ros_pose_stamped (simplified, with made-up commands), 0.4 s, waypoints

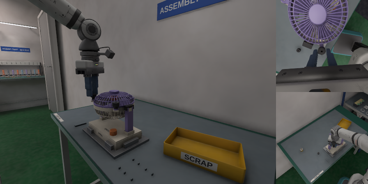R 442 -164 170, -1 0 -100, -97 -26 0, 26. Base. Camera 98 -593 275, 83 53 -19, 54 -84 1
pose: {position: {x: 0.4416, y: -0.1638, z: 0.1699}, orientation: {x: 0.793, y: -0.609, z: -0.002, w: 0.001}}
gripper: {position: 0.0255}
base: {forward: 0.0000, left: 0.0000, turn_left: 0.000}

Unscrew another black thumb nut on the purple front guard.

pose: {position: {x: 0.4451, y: -0.1635, z: 0.1701}, orientation: {x: 0.520, y: -0.854, z: -0.002, w: 0.004}}
gripper: {position: 0.0095}
